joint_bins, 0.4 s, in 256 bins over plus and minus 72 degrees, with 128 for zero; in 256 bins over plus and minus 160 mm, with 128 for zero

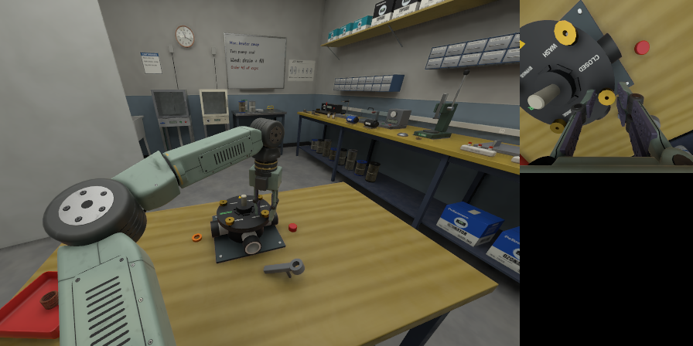R joints -18 116 79 91 63 100 -31, 644 -272 117, 0 0 -100, -73 -68 0, 35. Torso joints 566. Base. Camera 238 -43 468, 80 -42 -43, -46 -89 0

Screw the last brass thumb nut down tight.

128 127 127 129 129 128 43 75 128 128 128 128
